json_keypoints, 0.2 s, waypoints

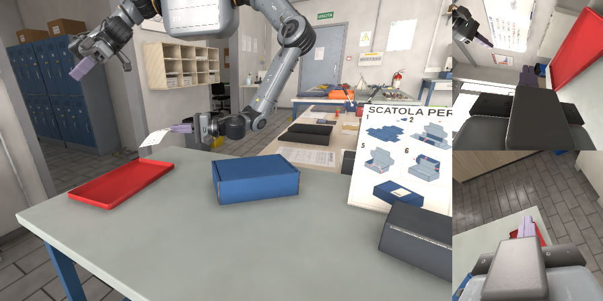R 493 -229 383, 70 -33 -64, -42 -91 0, 0. L 395 26 198, 17 -99 0, 0 0 -100, 0. Base. Camera 1046 390 377, -90 -26 -35, -26 97 -4
{"right": {"points": [409.3, -190.3, 460.2, 497.1, -220.2, 383.4, 488.6, -238.3, 383.4]}, "left": {"points": [375.5, 144.4, 198.7, 395.4, 26.1, 188.3, 395.5, 26.1, 208.3]}, "base": [0.0, 0.0, 0.000]}

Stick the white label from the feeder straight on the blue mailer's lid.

{"right": {"points": [409.3, -190.3, 460.3, 497.1, -220.3, 383.4, 488.6, -238.4, 383.5]}, "left": {"points": [375.9, 144.3, 198.8, 395.8, 26.0, 188.4, 395.9, 26.0, 208.4]}, "base": [1.1, 3.6, 0.017]}
